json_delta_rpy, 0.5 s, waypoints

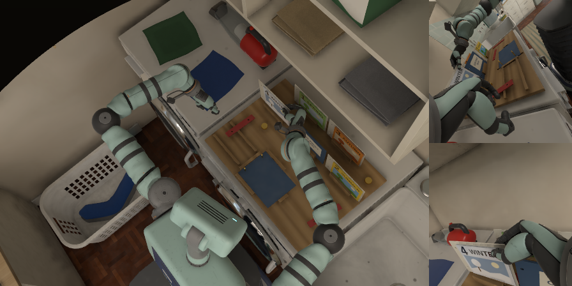R 611 247 1021, 1 85 -53, 100 -1 0, 0, tips 13 32 104, 17 45 105, 4 45 105. L 414 451 953, 0 1 -100, -42 91 1, 17, tips 14 -18 90, 14 -60 91, 5 -36 63. Base. Camera 144 -268 2485, 13 36 -92, 78 -61 -13

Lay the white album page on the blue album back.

{"right": {"position": {"x": -31.1, "y": -7.5, "z": 30.0}, "rotation": {"roll": -0.5, "pitch": 20.6, "yaw": -0.3}, "thumb": {"thumb_x": 4.0, "thumb_y": 27.5, "thumb_z": -14.4}, "index": {"index_x": -1.2, "index_y": -17.9, "index_z": -9.7}, "middle": {"middle_x": 0.4, "middle_y": -9.6, "middle_z": -4.8}}, "left": {"position": {"x": -0.8, "y": 0.2, "z": 0.3}, "grip": 0.22, "thumb": {"thumb_x": 0.0, "thumb_y": 0.1, "thumb_z": 0.0}, "index": {"index_x": -0.1, "index_y": -0.8, "index_z": 0.1}, "middle": {"middle_x": 0.0, "middle_y": -0.3, "middle_z": -0.8}}, "base": {"forward": 0.0, "left": 0.1, "turn_left": 0.0}}
